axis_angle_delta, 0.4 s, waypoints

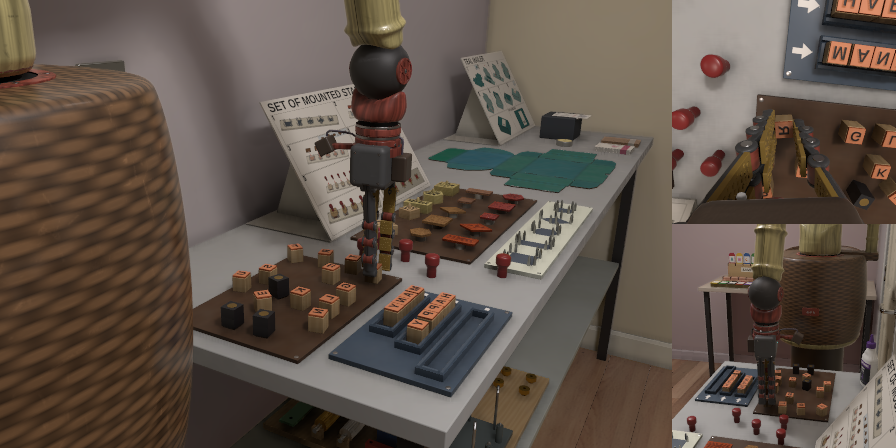R 606 -40 36, 0 1 -100, -98 -20 0, 19. Camera -181 -488 395, 79 52 -32, 55 -84 1

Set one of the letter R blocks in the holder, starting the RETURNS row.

position: -0.3 -1.3 3.5; rotation: -0.04 0.09 -1.00 4.5; gripper: 1.2
